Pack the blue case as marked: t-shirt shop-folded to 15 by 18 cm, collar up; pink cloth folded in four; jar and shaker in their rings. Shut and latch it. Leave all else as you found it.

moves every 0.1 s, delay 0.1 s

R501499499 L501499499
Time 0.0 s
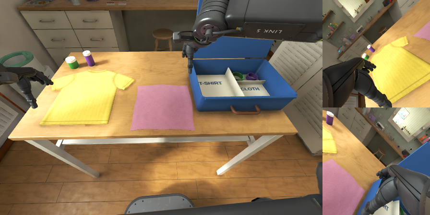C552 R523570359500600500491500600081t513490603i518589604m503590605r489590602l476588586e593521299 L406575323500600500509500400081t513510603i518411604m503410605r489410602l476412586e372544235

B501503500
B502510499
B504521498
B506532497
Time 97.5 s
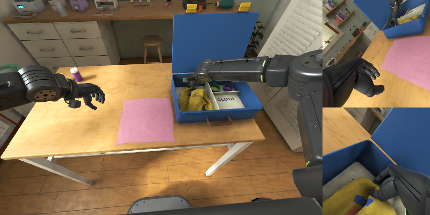C552 R539625381500600494490506599010t512528605i517550605m503550605r490550602l477551592e586547309 L439599332500600500459500409023t512478604i517443605m503443605r490443602l476441592e377541258

Rm500502500l500503500
R500500499503500501500t500498500i500503500m500503500r500503500l500504500
R500499499504500500500i500502500r500502500
R500499499504500500500t500497500i500503500m500503500r500503500l500503500
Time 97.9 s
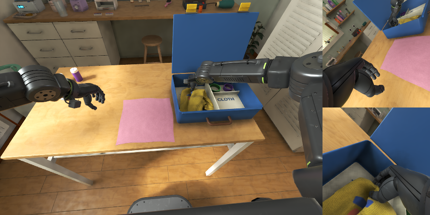C552 R538626382499600498490502599016t512525605i517553605m503554605r490554602l477556592e587547309 L439599332500600500459500409023t512478604i517443605m503443605r490443602l476441592e377541258

R500499499504500500500
R500500499503500500500t500497500i500503500m500503500r500503500l500503500
R501498500503500500500
R501492500502499500500t500498500i500502500m500502500r500502500
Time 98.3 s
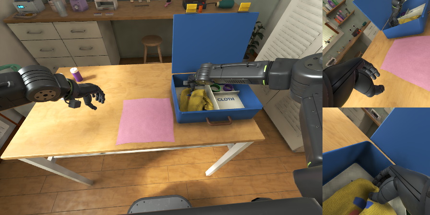C552 R538626382500600502490498599022t512522604i518557605m503557605r490557602l477559592e588548309 L439599332500600500459500409023t512478604i517443605m503443605r490443602l476441592e377541258

R501484500501498500500t500498500r500502500l500501500
R500474499i500501500m500501500
R500469499500497500500e504482496
R500475499
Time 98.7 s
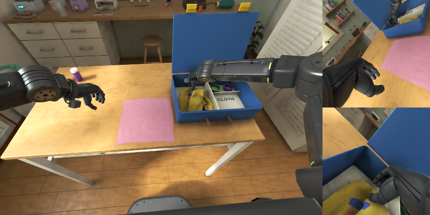C552 R538620382500600504488496599025t512520604i518558605m503558605r490559602l476560592e590546308 L439599332500600500459500409023t512478604i517443605m503443605r490443602l476441592e377541258

hold
hold
hold
hold
R500497497500499500500
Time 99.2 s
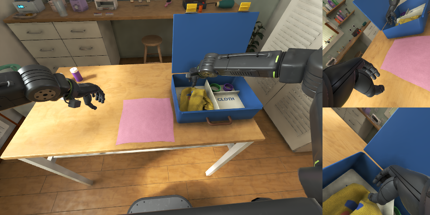C552 R539615382500600504486496599025t512520604i518558605m503558605r490559602l476560592e590542307 L439599332500600500459500409023t512478604i517443605m503443605r490443602l476441592e377541258

R501495495500497500500t501499500i500501500m500501500l500501500
R501490492500493500500
R502486489499490500500i500501500r500501500l500502500
R502481486499486500500t500499500
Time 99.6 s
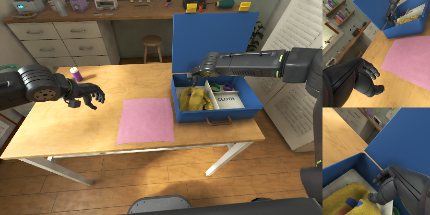C552 R539613381500600503482497598027t513520604i518559605m503559605r490559602l476561592e592541306 L439599332500600500459500409023t512478604i517443605m503443605r490443602l476441592e377541258

R502479483499483500500t500499500i500501500m500501500r500501500
R502479481498481500500
R502481481498480500500t500499500i500501500m500501500r500501500
R502485481498480500500e512492489
